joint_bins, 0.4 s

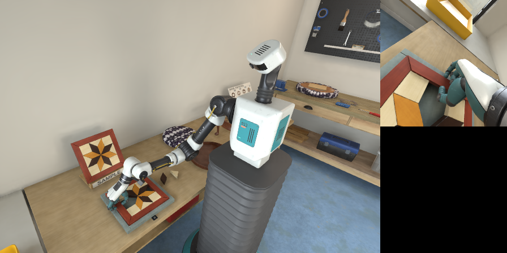R joints 11 22 86 25 -59 -1, 505 -369 25, 0 4 -100, 100 -1 0, 14, tips 17 26 107, 18 66 108, 7 45 63, -10 43 56, -22 42 50. Torso joints 383. Base. Camera 781 324 884, -64 -60 -48, -71 70 7

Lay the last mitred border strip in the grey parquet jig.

129 127 124 128 131 126 36 128 123 130 127 133 130 128 128 128 128 128 128 128 128 128 128 128 128 128
